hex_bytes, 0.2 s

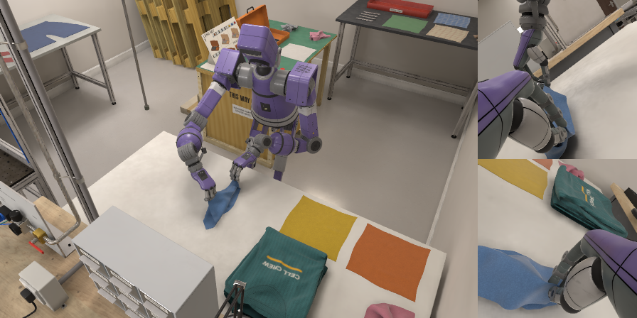R -151 1190 1093, 1 100 -2, 66 -2 -75, 0, tips 16 44 122, 21 58 124, 4 57 124, -12 54 122. L -40 1220 1233, -33 88 -34, 61 47 63, 0, tips 16 -44 122, 21 -57 125, 4 -54 124, -13 -51 122. Base. Camera 2067, -1 67 75, 100 2 0

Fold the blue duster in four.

81578B7457B48088ACFFF800800800800800800800800800800800800800800800800800800FFB800800800800800800800800800800800800800800800
